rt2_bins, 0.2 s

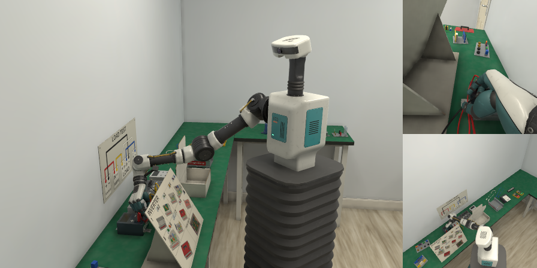R 501 -364 79, -23 42 -88, 86 51 2, 9, tips 15 30 124, 15 64 125, 7 43 73, -9 40 64, -21 39 60. Base. Camera 1105 1036 920, -52 -80 -30, -84 54 -1

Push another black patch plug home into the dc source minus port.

0 127 128 125 128 128 128 232 128 128 128 128 128 128 128 128 128 127 128 129 128 128 128 128 128 128
